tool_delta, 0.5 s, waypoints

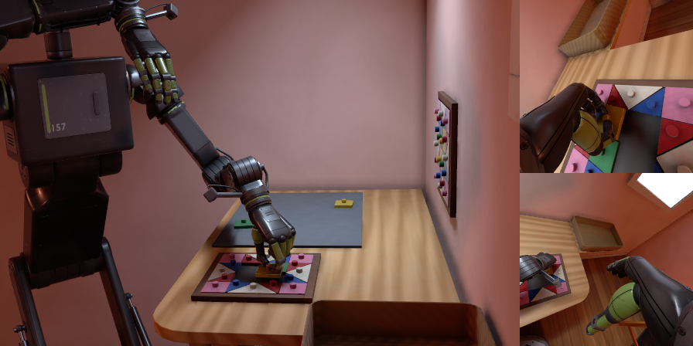R -212 113 1229, 0 100 0, 56 0 -83, 96, tips 15 -12 123, 21 106 124, 4 106 125, -13 107 122, -28 104 102. L -4 499 1219, 0 100 1, -55 -1 83, 3, tips 18 -33 106, 18 -57 108, 7 -45 62, -10 -43 56, -22 -42 51. Base. Camera 1311, -1 23 97, 100 6 0

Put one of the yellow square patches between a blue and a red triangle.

R500500500500500500500 L499500508500500499497t500497498i501505497m500500500r500500500l500500500 B500500500
